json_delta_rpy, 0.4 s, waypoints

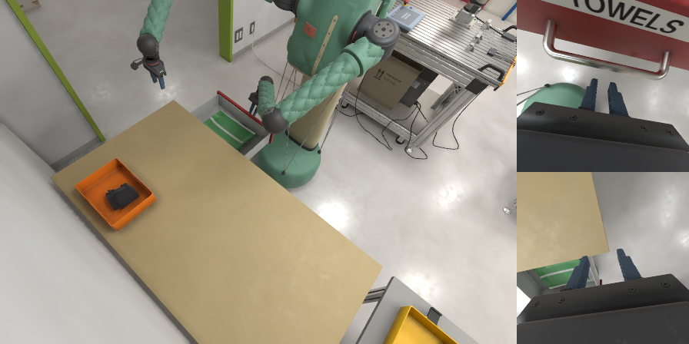R 711 -503 962, 0 0 -100, 0 -100 0, 50. L 310 -203 683, 47 0 -88, 0 -100 0, 20. Base. Camera 1229 491 1924, -44 -27 -86, -66 74 10

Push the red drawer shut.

{"right": {"position": {"x": 0.0, "y": -0.1, "z": -0.1}}, "left": {"position": {"x": 16.1, "y": 0.1, "z": -0.5}}, "base": {"forward": 0.0, "left": 0.1, "turn_left": 0.0}}
